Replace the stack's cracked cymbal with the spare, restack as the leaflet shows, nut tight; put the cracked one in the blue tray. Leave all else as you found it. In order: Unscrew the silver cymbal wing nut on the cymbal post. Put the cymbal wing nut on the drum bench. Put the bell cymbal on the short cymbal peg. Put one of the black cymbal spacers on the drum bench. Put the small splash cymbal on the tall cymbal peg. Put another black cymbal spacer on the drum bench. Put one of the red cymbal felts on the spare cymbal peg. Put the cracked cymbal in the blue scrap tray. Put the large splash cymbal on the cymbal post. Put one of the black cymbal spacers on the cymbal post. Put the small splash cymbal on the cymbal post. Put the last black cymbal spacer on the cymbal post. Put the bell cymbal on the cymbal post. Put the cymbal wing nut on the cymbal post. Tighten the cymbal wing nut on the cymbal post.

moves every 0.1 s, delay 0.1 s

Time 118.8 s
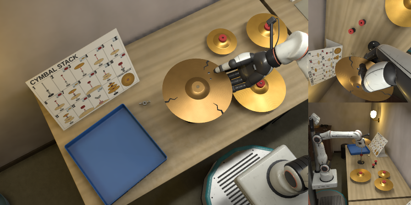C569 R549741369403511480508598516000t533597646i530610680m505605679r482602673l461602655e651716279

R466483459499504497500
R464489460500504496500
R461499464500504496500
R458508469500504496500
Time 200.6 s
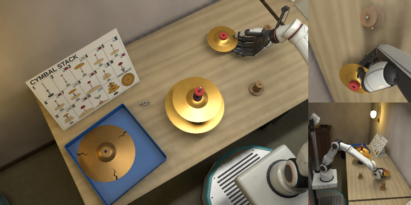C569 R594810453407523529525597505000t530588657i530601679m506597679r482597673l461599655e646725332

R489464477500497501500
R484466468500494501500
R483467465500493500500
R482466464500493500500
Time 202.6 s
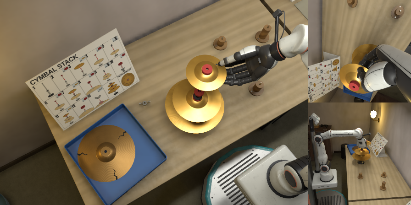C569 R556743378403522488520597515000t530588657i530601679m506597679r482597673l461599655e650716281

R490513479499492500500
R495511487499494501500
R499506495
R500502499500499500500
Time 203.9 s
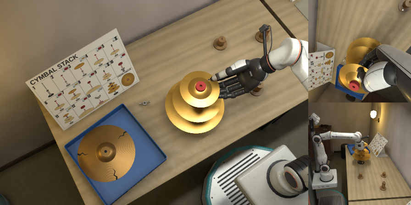C569 R552755369405520478516597518000t530588657i530601679m506597679r482597673l461599655e652716278

R500512500
R501514499
R501513500
R501510500
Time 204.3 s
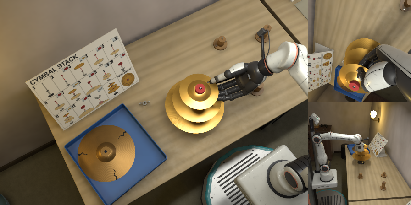C569 R552761369405520477516597518000t530588657i530601679m506597679r482597673l461599655e652716278

hold
R501501500
hold
hold
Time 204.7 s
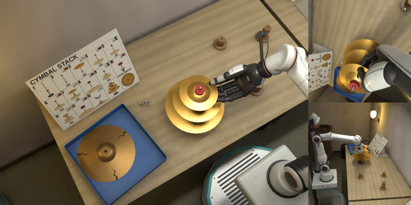C569 R552763369405520478516597518000t530588657i530601679m506597679r482597673l461599655e652716278

hold
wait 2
R501500501
hold
hold
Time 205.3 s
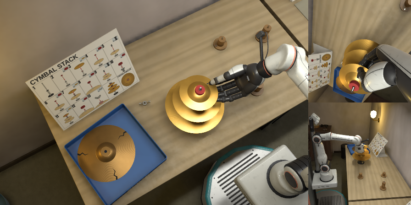C569 R552763369405520478516597517000t530588657i530601679m506597679r482597673l461599655e652716278

hold
Rt500504498i500496500m500499500
R502500500t500499500i500499500m500499500r500499500
R507503502497500499500i500501500m500501500r500501500l500501500
R514505504494501498500t500498500i500502500m500502500r500502500l500502500
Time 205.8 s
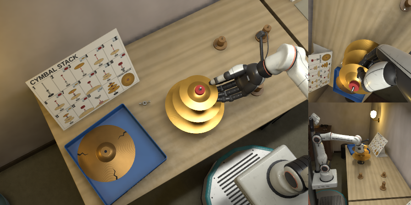C569 R552764369405520478516597517000t530588657i530601680m506597679r482597673l461599655e652716278

R519506505493502498500t500499500i500503500m500503500r500504500l500503500
R522505505494501498500t499495503i500503500m500503500r500504500l500504500
R526500507t498485507i500500499m500501499r500501500l500502500
R528495508499500499500t495472512i500496499m500498499r500498500l500499500
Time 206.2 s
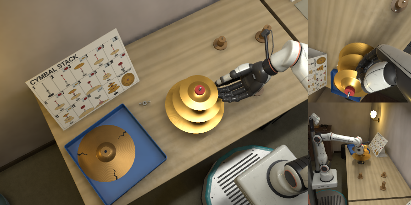C569 R560766371405521478520598508000t530585658i530604679m505600679r482600673l460603655e650716280

R524493506t495469513i500494499m500496499r500496500l500496500
R516494504t495474510i500493500m500496500r500496500
R507496502t497482506i500495500m500497500l501497500
Rt498489503
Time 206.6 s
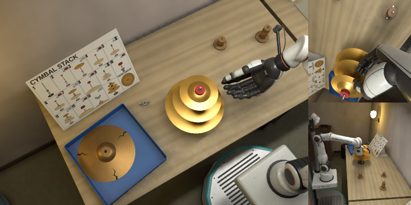C569 R570764373405521478520598507026t524551673i530598678m506597678r482597673l460600655e649716279

Rt499494502
Rt499496501
hold
Rt499493501i499507502m500495497r500499499
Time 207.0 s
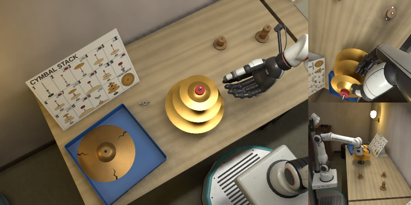C569 R570763374405521478520598507036t521539677i530596678m506595678r482596673l461599655e649716279

Rt499478503i497525503m501477480r501483490l501493498
Rt500464502i494539501m502470457r502467466l507468482
Rt501460498i493537497m503476443r503464440l510456455
Rt501468495i495526494m502491454r501482437l507469443
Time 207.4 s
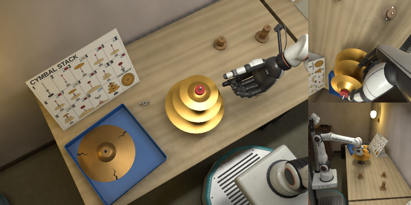C569 R570763374405521478520598507068t521509680i525630681m507566642r485567646l467573643e649716279

Rm501500477r501496464l501492458
Rm500500491r501501490l500502477
Rr501500497l501501493
Rl501500497
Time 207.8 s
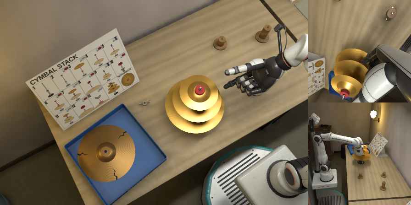C569 R570763374405521478520598507097t521484675i522644678m509562607r486556598l470555588e649716280

Rm500500499l500500497
Rr500501498l500500498
Rl500501498
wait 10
R493497507503497499500t500507501i500499500
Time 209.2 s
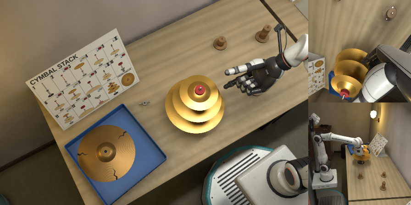C569 R570763374405521478520598507098t521484675i522644678m509562606r486557594l470556585e649716279

R484494515506494497500t500513501i500494500
R476493521509491494500t500516501i500491500
R471492524511489493500t500514500i500491499
R469493524512488493500t500514500i500490499
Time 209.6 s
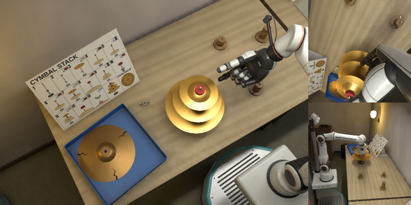C569 R562762380410530470525595519077t522500676i522634678m509562606r486557594l470556585e647715288

R469495522512488493500t500514500i500489500
R469497519512488494500t500514500i500487500
R470499516512489494500t500511500i500487500
R469502513513489494500t500510500i500488500
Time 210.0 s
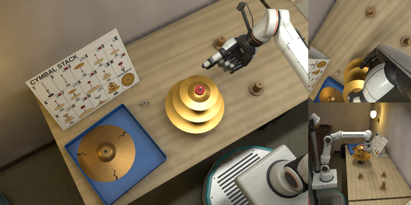C569 R549761389421547459530586541052t522517676i522619678m509562606r486557594l470556585e640716304

R469504510513489494500t500509500i500488500
R470506507513489494500t500509500i500488500
R471508505513489494500t500503500i499500500
R471511502513489494500t500503500i500495500m500500499r500500499l500500499
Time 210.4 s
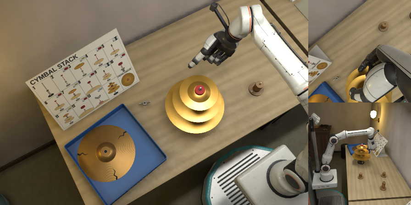C569 R536765393435563456529573561033t522529676i522604678m509562605r486557594l470556585e632719313

R471514499512488494500t500499500i500498500m500500501r499500500l500499500
R471516496512488493500t500504500i500495500m500500501
R472518494513489493500t500507499i500494499m500500499r500500499l501500499
R472520491513489494500t500501500i500498500m500501500r500500501l501500500
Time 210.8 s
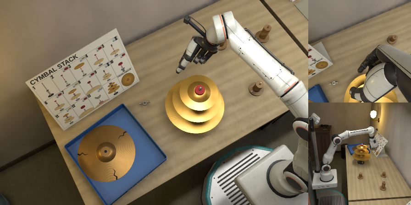C569 R524772393452577458523557579030t522531676i522602678m509562606r486557594l469555585e623723317

R473523488512488494500t500502500i500497500r500501500
R473526486513488493500t500508499i500491499m500500497r500501497l500501498
R473528484513488493500t500501500i500498500m500499500r500501500l500501500
R473528482513488494500t499497500i499503500m500500501r500500501l500500501
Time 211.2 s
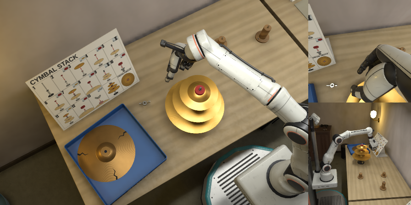C569 R512784389469589466513539591019t522538676i522595677m509562603r486558592l470556583e616725316

R473529482512488494500
R474528482512489494500
R474529482513489493500
R474529482513488493500
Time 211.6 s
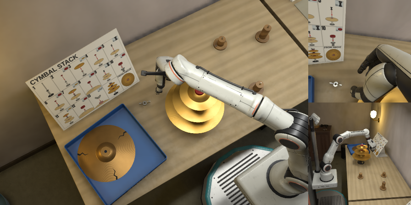C569 R501797382484596478498522598027t521533676i521599678m509562605r486557594l469556585e609727313

R475529483512488494500
R477527484511489494500
R480523486509491495500
R486517489507493497500
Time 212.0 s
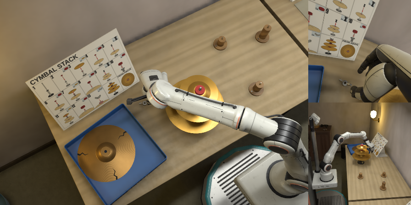C569 R490809376498600494482506598027t521533676i521600678m509562605r486557594l469556585e600731310

R492511493505495498500
hold
R500500499
hold
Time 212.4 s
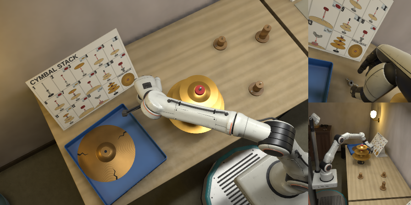C569 R487814374501600500476501597027t521533676i521600678m509562605r486557594l469556585e596733309

hold
hold
R502498500
R502497500
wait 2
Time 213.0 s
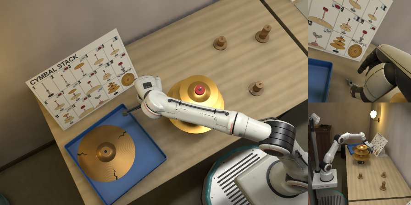C569 R487814374501600499476501597027t521533676i521600678m509562605r486557594l469556585e596733308

hold
R503509501
R503519501
R503524501
R502523500
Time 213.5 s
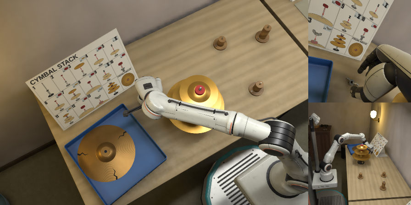C569 R487818374501600499476501597027t521533676i521600678m509562605r486557594l469556585e596733309

R502519500
R501515500
R501507500
hold
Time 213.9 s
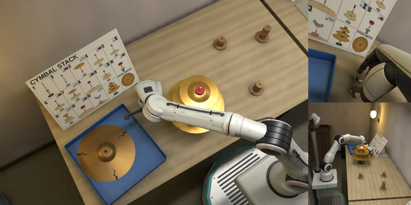C569 R488827374501600499476501597027t521533676i521600678m509562605r486557594l469556585e595734309

Rt500500501
Ri500502501
Rt500502500i500499500
Rt500505500i500496500
hold
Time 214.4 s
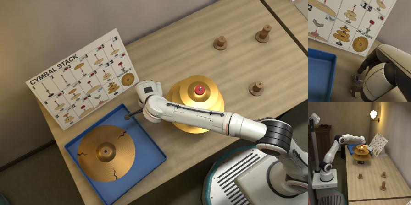C569 R488827374500600500476500597026t521533677i521599678m509562605r486557594l469556585e595734309

Rt500505500i500496500
Rt500505500i500495500
Ri500495500
Rt500504500i500494500
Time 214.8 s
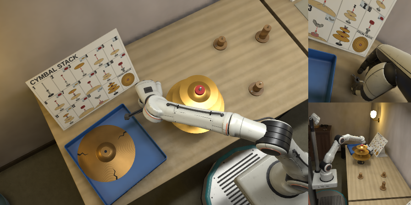C569 R487827374500600500476500597018t521540677i521597678m509562605r486557594l469556585e595734309

Rt500504500i500493500
Rt500504500i500492499
Rt500504500i501491499
Rt500504500i501492499
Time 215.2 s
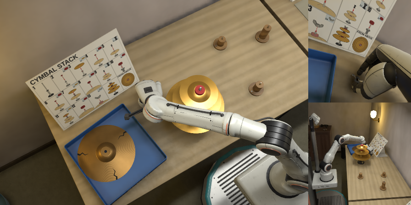C569 R487827374500600500476500597011t521545677i521591678m509562605r486557594l469556585e595734309

Rt500504500i501494500
Rt500505500i501495500
Rt500502499i500498499
Rt501505498i501495498m500500498r500500499l501500499
Rt501509497i501491497m500499495r500500496l501501496
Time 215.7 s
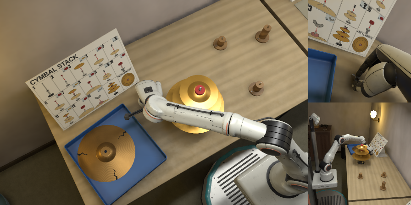C569 R487827374500600500476500597006t521547677i522586679m509562605r486557594l469556585e595734309

Rt501510497i502490497m500500495
Ri501490497m500500495r500500496l501501496
Rm500500496r500500496l501501497
Rm500500496r500500496l501501497
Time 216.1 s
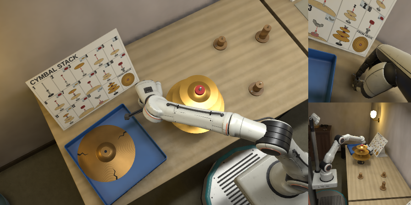C569 R487827374500600500476500597004t522548676i522586678m509562600r486557589l470557580e595734309

Rm500500496r500501496l500501497
R502500499m500500496r500501496l500500497
R502492499m500500496r500501496l500501497
R503482498m500500496r499501496l500501497
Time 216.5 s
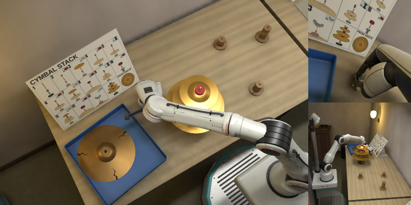C569 R487827374500600500476500597004t522548676i522586678m509562595r486558584l470558576e595734309

R506468497500497500500t500507498i501491498m500501496l500501497
R511459495500494500500t500504499i501494499r499502498
R516454493500492500500t500504499i501496499m500501500r500502500l501500501
R519453491500491500500t500504499m500500503r500501502l501499502
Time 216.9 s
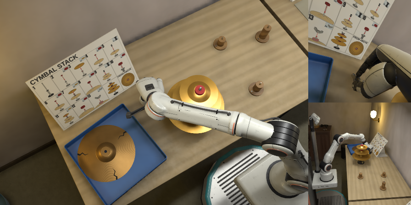C569 R490815373501600500472500596005t521548676i522585678m509563590r486559580l469559573e600730308

R519452490500490500500t500505499i500495498m500499503
R520452490499489500500t500506499i500494498
R520452490499489500500t501507498i501493498m500500499r500500499l500500499
R520453490499490499500t501508498i501492498m500501498r500501498l500501499
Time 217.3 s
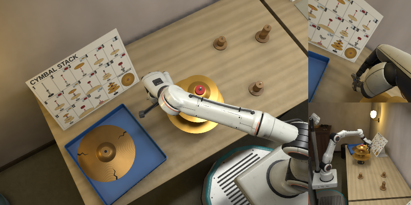C569 R497795369500600500458500591005t521547677i522585678m509563593r486560582l469558575e613723304

R519453490499490499500t501509498m500501497l500501498
R520452491499490500500i501491497r500501498
R523454491499490500500t501510497i502490497
R526456492500489500500
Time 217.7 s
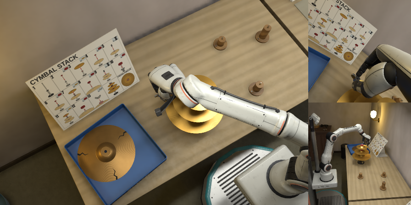C569 R505774365500600500444500583005t521548677i522585678m510564590r486561580l469559573e624719300

R532460494500489500500
R538464496499489499500
R543472499499489499500
R546479501499489500500
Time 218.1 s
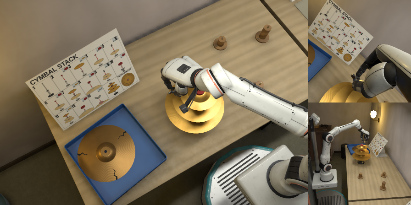C569 R518757362500600500431500573005t521548676i523585678m510564590r486561580l469559572e636716296

R544486502499491500500
R539492503499493499500
R528497503499495499500
R518499502
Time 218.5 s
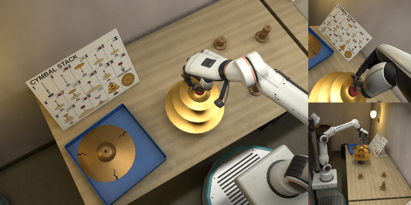C569 R537751362500600500421500562005t521548676i523585678m510564590r486561580l469559572e648715289

R509500501500499499500
Rt501508498i501493498
R501500501t501505499i500496499
Rt501504499m500500502r499499502l501499502
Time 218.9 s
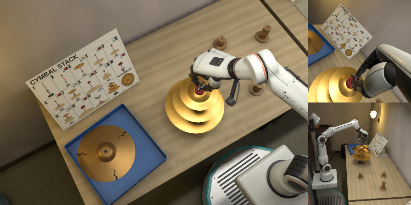C569 R541750363500600499420500560005t521548676i523585678m510564590r486561580l469559572e651715287

Ri500496499m500499503r500499503l501499503
R501499500m499499504r500499503
R501501500l501499502
R501506501
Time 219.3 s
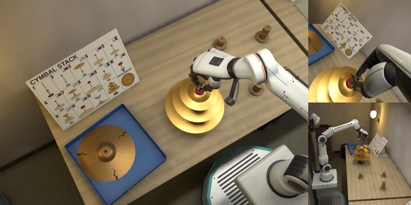C569 R541750363500600499420501560005t522547677i522585678m509563592r486560583l469558575e650715287

R501509501
R501509500
R501508500
R501508500
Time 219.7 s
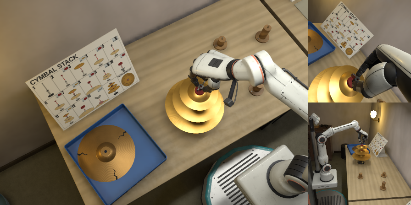C569 R541754363501600499420501560005t522547677i522585678m509562593r486559583l470557576e651715287

R501506500
hold
Rt499506499i500495499m500500501
Rt500507498i501494498m500501500l500501499
Rt500508498i501493498m500501498r500501498l500501498
Rt500504499i500497499m500500499r500500499l500500499
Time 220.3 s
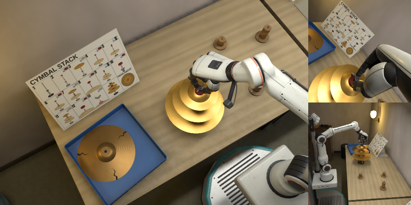C569 R541756363500600499420501560005t522548677i523585678m509563593r486560583l469558575e652715287

Rt500499500i500501500m500499501r500500501l500499501
hold
Rt500498500i500502500
Rt500498500i499503500
Rt500497500i499503500
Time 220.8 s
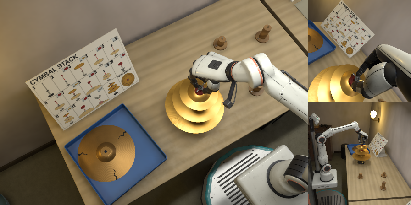C569 R541756363501600499420501560008t522545677i523586678m509562594r486560584l469557576e652715287

Rt500492500i499508500m500500503r500499503l501500502
Rt500488500i500513500m500501505r500498506l501499506
Rt500487500i500514500m500501506r500498507
Rm500501505r500498504l501499505
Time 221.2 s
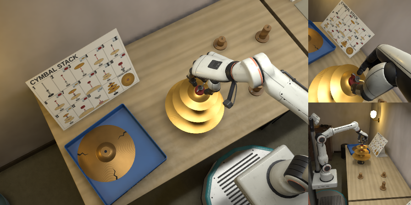C569 R541756363501600499420501560020t522537677i522595678m509562597r486558587l469557579e652715287

Ri499504500r500500503
Rm500500503r500500503l500500502
hold
Rm500499502l500500501
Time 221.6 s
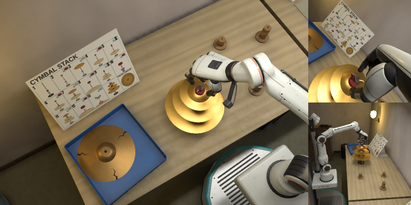C569 R541756363500600499420501560034t522529677i521605678m509563603r486557593l470556584e652715287

R503499500m500499502
R507497500
R509495500
R508495500
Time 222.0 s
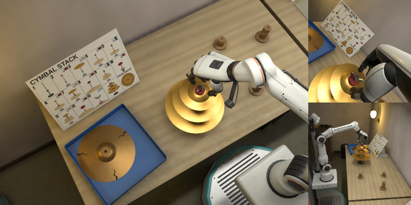C569 R543756363500600499420501560033t522529677i521605678m509562605r486557594l469556585e652715286

R509497501
R512499502
R517500501
R520499499
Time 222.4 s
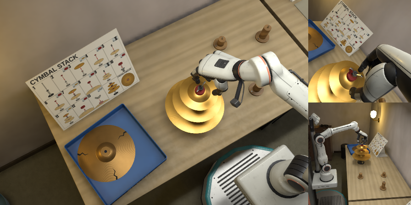C569 R547755363500600499420501560033t522529677i521605678m509562605r486557594l469556585e654716284

R520499493
R517499484
R510500477
R499500474i501496500
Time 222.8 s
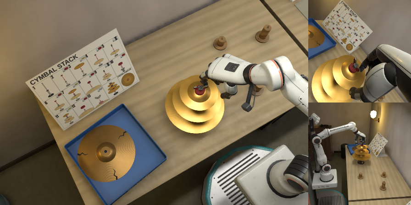C569 R555755359500600500420500560035t522529677i521607678m509562605r486557594l469556585e660717279

R486500478
R476500488i501496500
R474500501t499500500i501498500
R477501515
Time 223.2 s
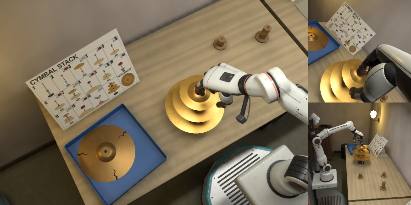C569 R548755351500600500420500560032t522528677i522601678m509562605r486557594l470556585e662717280

R488501523i500502500
R501501527i500504500
R515500523i499504500
R525499515i499504501
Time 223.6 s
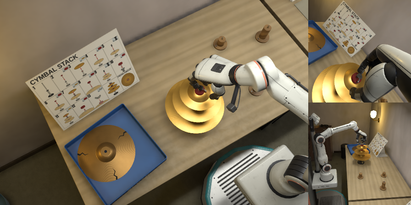C569 R544755361501600499420502560033t521528677i523603678m509562605r486557594l470556585e654716285

R528498501
R525499486i499500500
R514500477i499497499
R500500474
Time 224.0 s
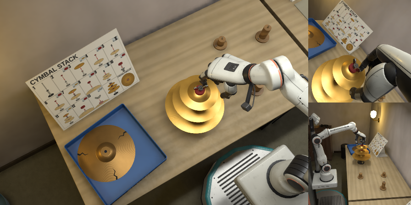C569 R555755359500600499420500560036t521528677i521609679m509562605r486557594l469556585e660717279

R487500477i500495499
R477499485i501496500
R474500499
R476501513i501499500
